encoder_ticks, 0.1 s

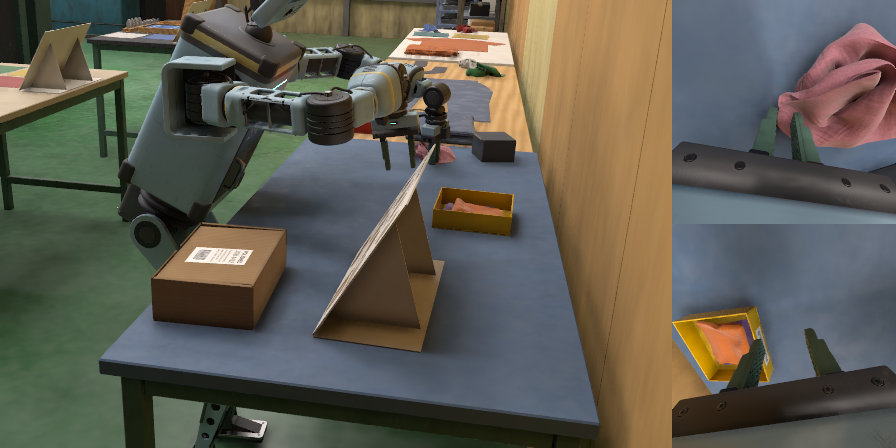R joints 116 29 -83 107 83 -95 -12, 492 -93 151, 18 0 -98, -98 0 -18, 50. L joints 115 60 -105 77 89 -75 -3, 549 482 15, 3 6 -100, 35 93 7, 18. Torso joints 417. Base. Camera 646 -1947 662, -15 93 -34, 98 18 3
3371,2375,1106,3271,2987,969,1911,50,3358,2733,854,2926,3065,1199,2015,18,417,0,0,2048

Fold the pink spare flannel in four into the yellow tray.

3372,2375,1106,3269,2987,968,1910,50,3353,2733,855,2923,3070,1203,2010,16,416,0,0,2048
